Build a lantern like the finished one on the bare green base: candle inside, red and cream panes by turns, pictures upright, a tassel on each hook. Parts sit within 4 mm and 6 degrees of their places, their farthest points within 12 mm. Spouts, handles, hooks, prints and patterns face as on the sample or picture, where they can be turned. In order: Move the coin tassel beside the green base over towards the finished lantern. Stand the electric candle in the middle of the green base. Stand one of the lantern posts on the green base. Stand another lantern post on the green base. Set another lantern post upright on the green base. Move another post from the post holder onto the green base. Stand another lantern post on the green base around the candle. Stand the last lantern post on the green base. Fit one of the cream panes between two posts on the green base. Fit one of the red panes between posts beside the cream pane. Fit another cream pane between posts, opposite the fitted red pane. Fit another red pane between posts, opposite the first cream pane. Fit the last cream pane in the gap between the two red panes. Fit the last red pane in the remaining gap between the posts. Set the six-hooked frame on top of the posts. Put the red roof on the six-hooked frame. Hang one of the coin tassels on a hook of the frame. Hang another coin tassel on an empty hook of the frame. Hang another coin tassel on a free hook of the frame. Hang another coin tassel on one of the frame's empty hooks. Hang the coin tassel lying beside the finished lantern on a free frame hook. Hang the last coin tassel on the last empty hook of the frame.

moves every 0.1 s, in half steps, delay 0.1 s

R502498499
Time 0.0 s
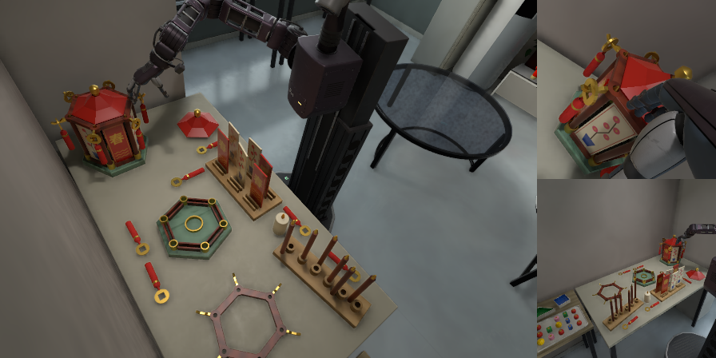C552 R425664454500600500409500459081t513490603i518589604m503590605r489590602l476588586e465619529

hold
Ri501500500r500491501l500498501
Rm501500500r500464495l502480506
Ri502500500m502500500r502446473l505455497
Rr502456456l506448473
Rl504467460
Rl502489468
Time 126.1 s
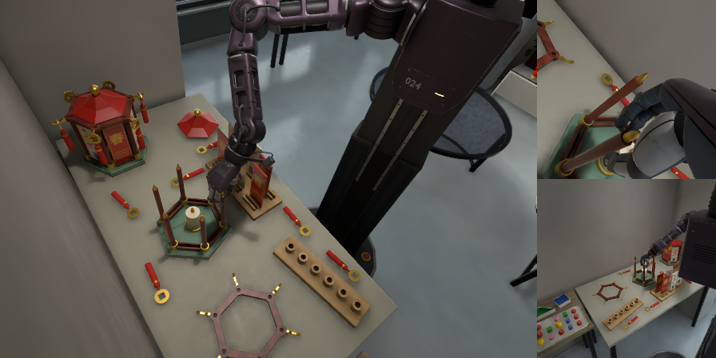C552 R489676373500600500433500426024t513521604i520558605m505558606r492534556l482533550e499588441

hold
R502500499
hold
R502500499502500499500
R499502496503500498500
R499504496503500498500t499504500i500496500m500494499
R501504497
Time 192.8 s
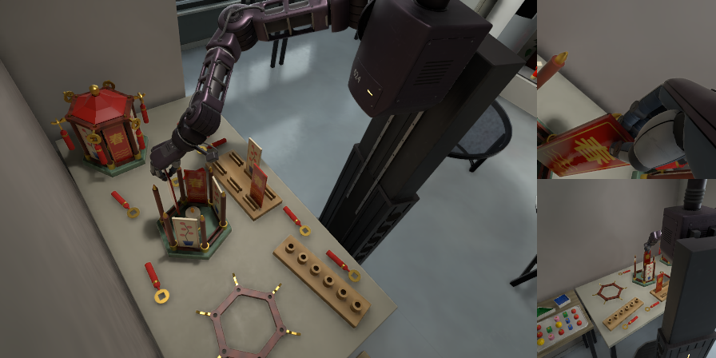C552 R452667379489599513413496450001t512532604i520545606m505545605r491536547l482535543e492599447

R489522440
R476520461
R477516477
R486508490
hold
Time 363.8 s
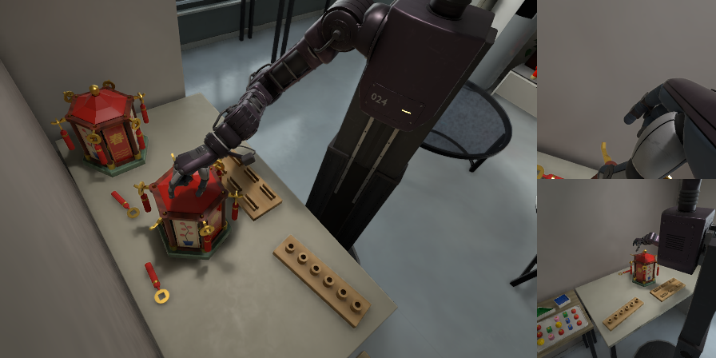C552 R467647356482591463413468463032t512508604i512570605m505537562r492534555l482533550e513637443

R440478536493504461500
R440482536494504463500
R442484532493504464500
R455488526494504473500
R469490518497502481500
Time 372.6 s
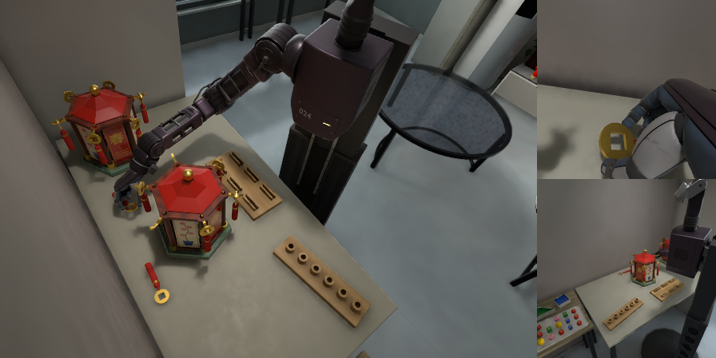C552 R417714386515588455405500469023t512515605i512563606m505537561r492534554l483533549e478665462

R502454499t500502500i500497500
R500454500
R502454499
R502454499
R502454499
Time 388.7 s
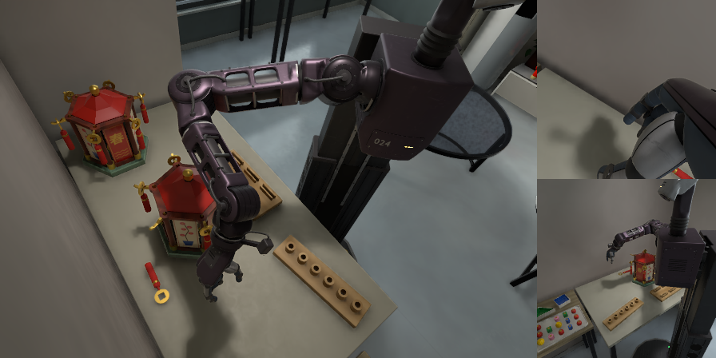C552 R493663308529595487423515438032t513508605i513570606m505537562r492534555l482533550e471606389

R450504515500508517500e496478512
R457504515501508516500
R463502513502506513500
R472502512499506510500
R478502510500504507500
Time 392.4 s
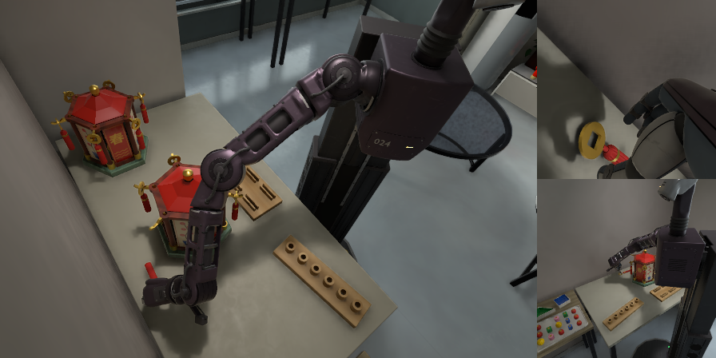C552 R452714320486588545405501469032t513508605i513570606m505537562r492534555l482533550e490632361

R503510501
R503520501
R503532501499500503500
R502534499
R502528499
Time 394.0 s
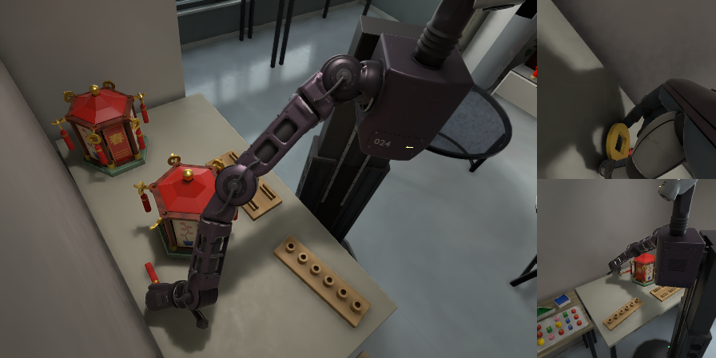C552 R452722320485588545405500469024t513513605i513563606m505537562r492534555l482533550e498638357

Rt500501499m500500499
R501492502r500500499
R501482502l500500499
R501470502
R503460501m500500499
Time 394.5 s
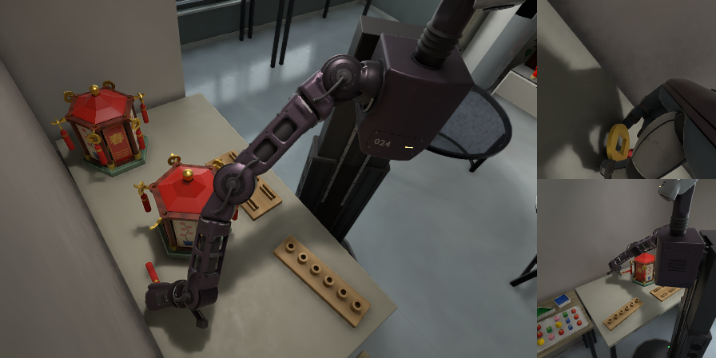C552 R452721320485588545405499469024t513513604i513562606m505537561r492534555l482533550e496637357

R503454501
R501454502
R501454502
R501452502500502500500
R503452501
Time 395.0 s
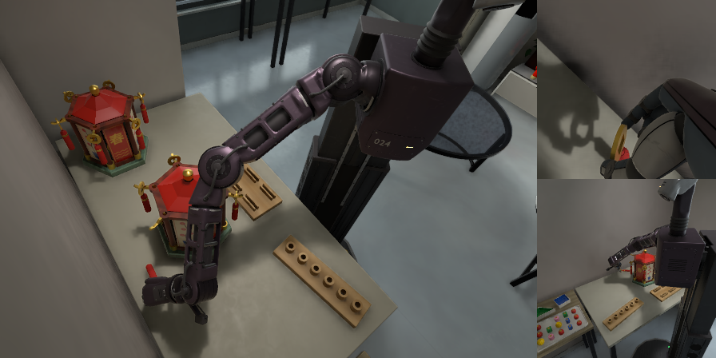C552 R452711320485588545405499469024t513513604i513562606m505537561r492534554l482533549e488630362

R503452501
R503454501e480466509
R501452502e479460505
R501452502e482460505
R503452501e483462504
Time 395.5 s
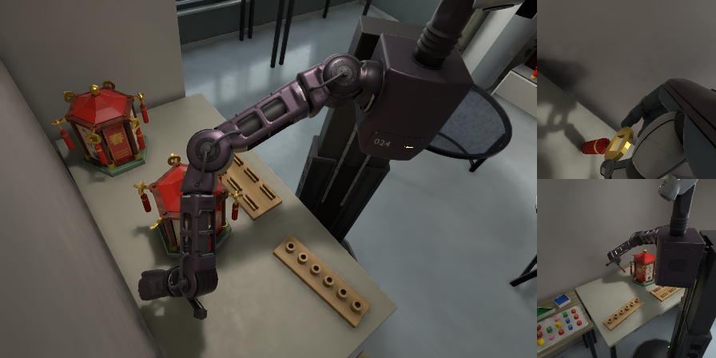C552 R452700320485588545405499469024t513513604i513562606m505537561r492534554l482533549e483622365

R503458501e487460502
R501464502e489462498
R502474499e494472494
hold
R501496502
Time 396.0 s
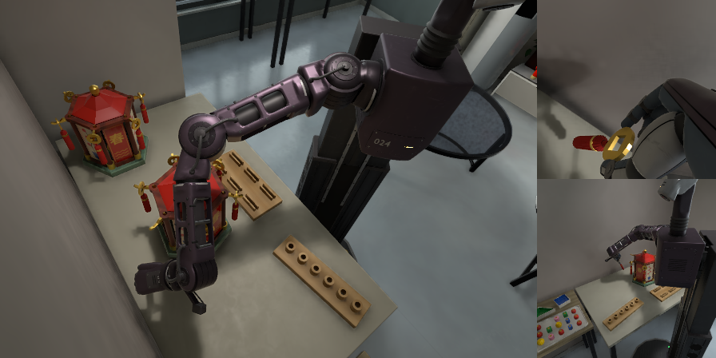C552 R452690320485588545405499470024t513513604i513562606m505537561r492534554l482533549e479613365

hold
hold
R503498501
R503490501e500490500
R503474501e500476500
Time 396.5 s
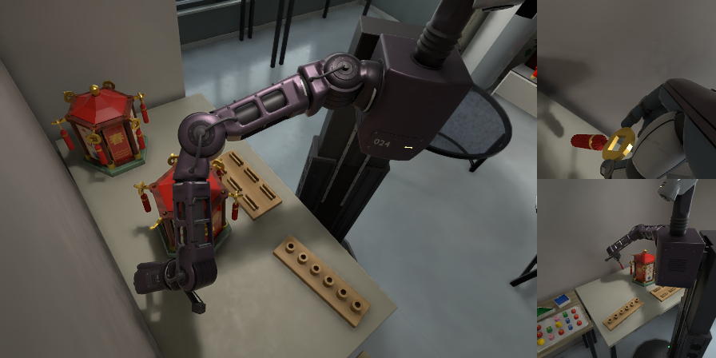C552 R452689320485588545405499470024t513513604i513562606m505537561r492534554l482533549e479613365

R503456501e499462503
R503444501e498452504
R503446501e498452504
R503452501e498456501
R501460502e500460500
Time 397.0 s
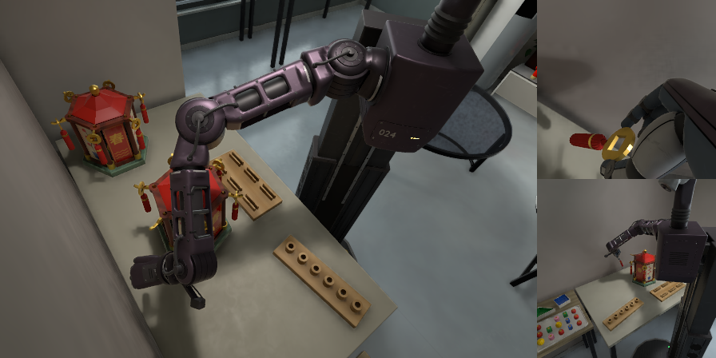C552 R452679320485588545405499470024t513513604i513562606m505537561r492534554l482533549e479603365

R501462502e500462500
R503464501e502462499
R504462502e500462500
R504468502e502468499
Re503480498
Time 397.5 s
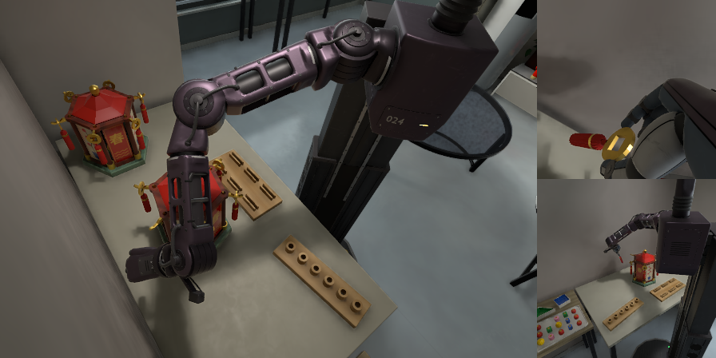C552 R452671320485588545405499470024t513513604i513562606m505537561r492534554l482533549e479593365

hold
hold
hold
hold
hold
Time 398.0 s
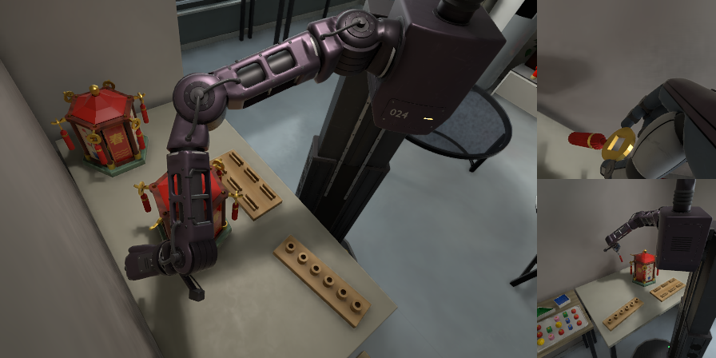C552 R452668320485588545405500470024t513513604i513562606m505537561r492534554l482533549e479591365

R498498508494506499500t500503500i500497499r500500499
R496498515491516497500t500504500i500496499m500500499l501500499e494486506
R492500524487526495500t500505500i500495499m500500498r500500498e492478510
R490500528483532492500l500500499e489474509
R488500532481534493500l500500499e488478518
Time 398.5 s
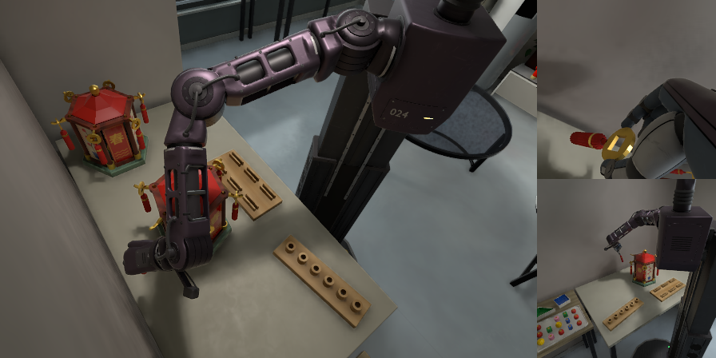C552 R451668322490590542403500476023t513514604i513561605m505537560r492534553l482533548e478589366

R489500534481536493500
R489500534480536492500
R491502533480536492500
R490500531481536493500
R489502534481536493500
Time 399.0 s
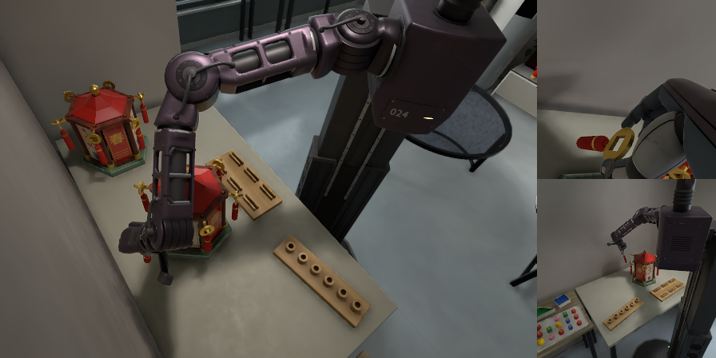C552 R448669329506596527400505506022t513514604i512561605m505537559r492534552l482533547e475585372

R491502533480536492500
R490502536480536492500
R489502534481536493500
R491502533481534493500
R493502526484528494500
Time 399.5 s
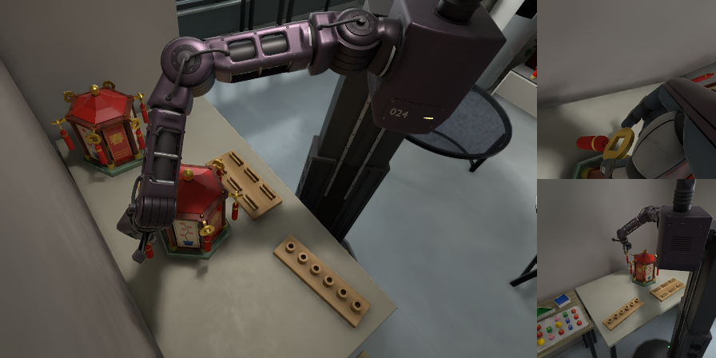C552 R446670337518598506407515535022t513514604i512561605m505537559r492534552l482533547e473584381

R496500522488522496500
R499498513493512497500
R501498504497504499500
hold
hold
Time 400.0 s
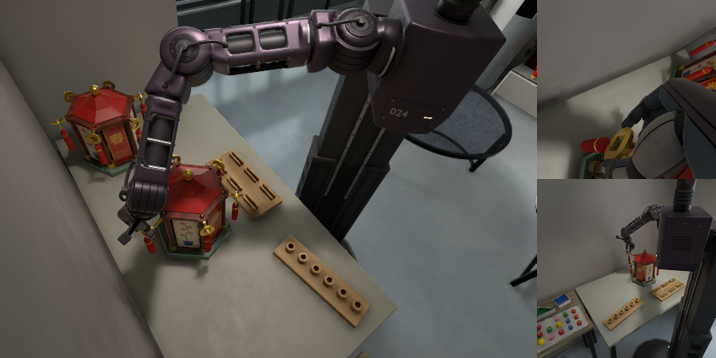C552 R444670341521597492416523550022t513514604i512561605m505537559r492534552l482533547e472583386

R506500506496504501500
R511502512493506500500
R514504517493506500500
R514504517494504499500
R512504518
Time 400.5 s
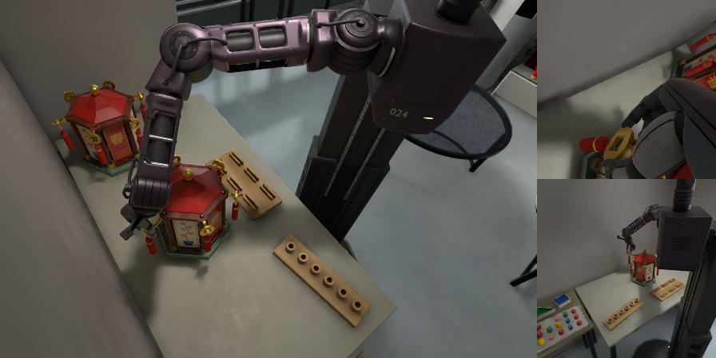C552 R445671343521597488418524551022t513514604i512561605m505537559r492534552l482533547e471582389

R511504517
R513506515
R513508515
R511508512
R507508510
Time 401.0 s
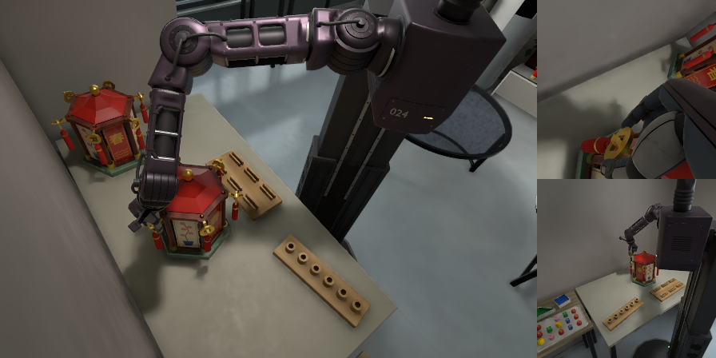C552 R448673347521597486418525552022t513514604i512561605m505537559r492534552l482533547e471581392

R506506506
hold
hold
hold
R502500499t500502500i501498500
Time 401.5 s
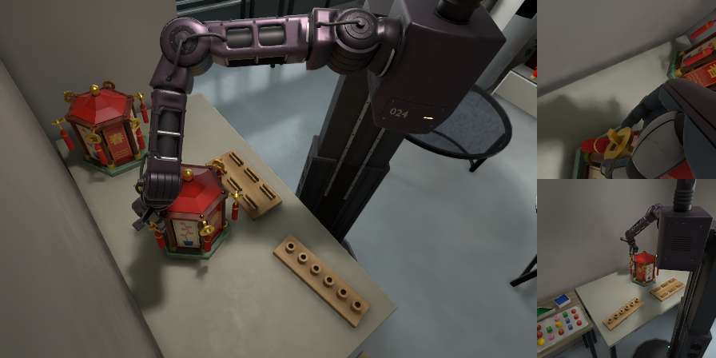C552 R449674348521597486418525552022t513514604i512561605m505537559r492534552l482533547e471582392

Rt499500500i500499500
Rt500498500i500502500
R503500501t500496500i499504500
Rt501493500i500509500m500500501r500500501l500500501
Rt500496500i500507500m500500502r500500502
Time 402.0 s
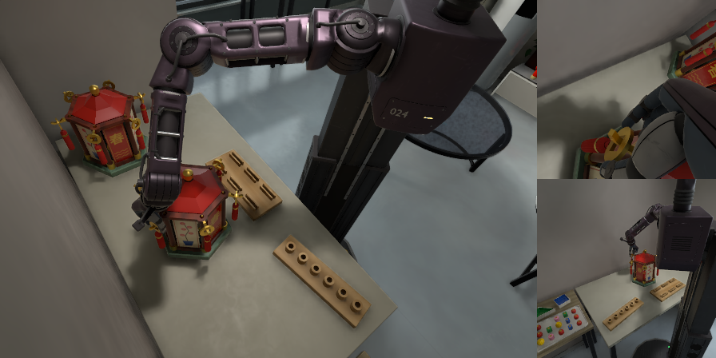C552 R449674348521597486418525552025t512512605i512563605m505537559r492534552l482533547e471582392

Rm500500503
Rr500500502l500500501
Rt500501500m500500502l500500501
R503490501l500500501
R503478501l500500501
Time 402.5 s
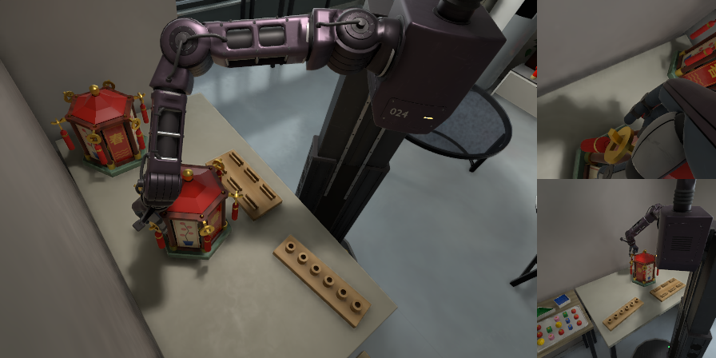C552 R449675348521597486418525552033t513508605i512570605m505537562r492534555l482533549e471582392

R502456499
R499434498
R486420493
R469412487
R458418480
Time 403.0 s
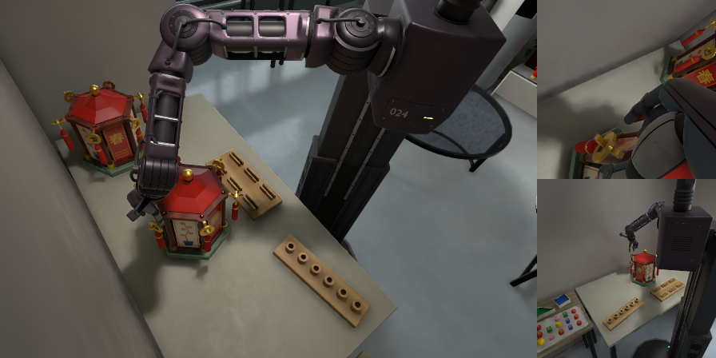C552 R448663348521597486418525552032t513509605i512570605m505537562r492534555l482533550e470578397

R456432477
R465452480
R476468485
R490484492
hold
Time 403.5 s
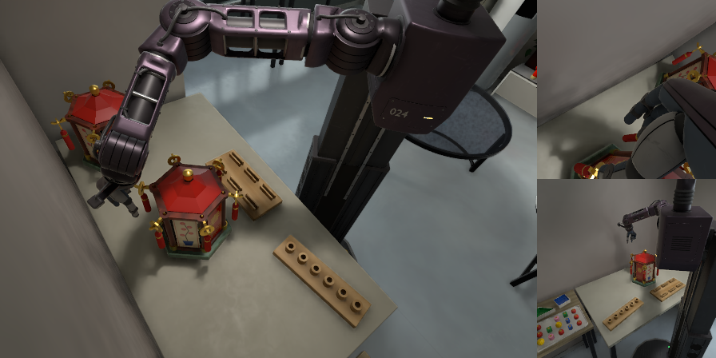C552 R438648344521597486418525552032t513509605i512570605m505537562r492534555l482533550e470576398

hold
R503498501
hold
hold
hold
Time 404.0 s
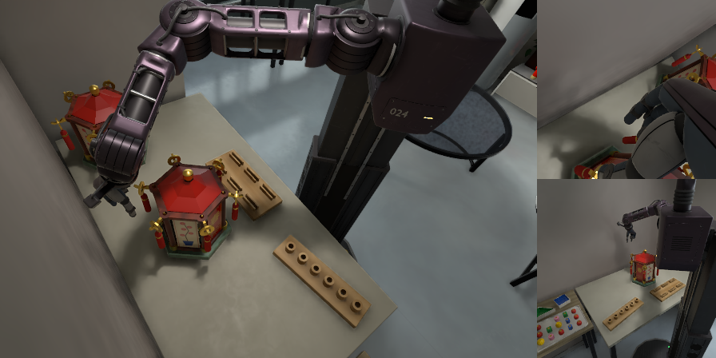C552 R437647343521597486418525552032t513509605i512570605m505537562r492534555l482533550e470576397

hold
hold
hold
hold
hold
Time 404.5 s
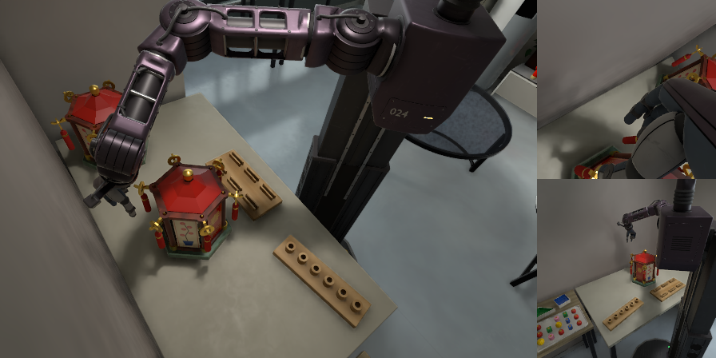C552 R437647343521597486418525552032t513509605i512570605m505537562r492534555l482533550e470576397

done
